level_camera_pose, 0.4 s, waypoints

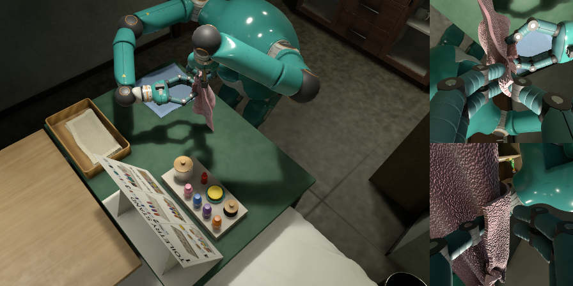R -39 835 834, 97 5 23, -22 -20 95, 25, tips 0 -22 146, 12 21 147, -12 21 147. L -6 705 770, -4 89 45, -100 -4 -1, 0, tips 0 9 146, 12 -4 146, -12 -4 147. Base. Camera 1057, 4 81 58, 100 -5 0
R490709458597505523478480595025t500500500i500500500m500500500 L499676442496589545400496499000t500500500i500500500m500500500 B500500500

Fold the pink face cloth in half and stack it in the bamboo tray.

R490709458597505523478480595026t500499500 Lt500477487i500517492m500519490
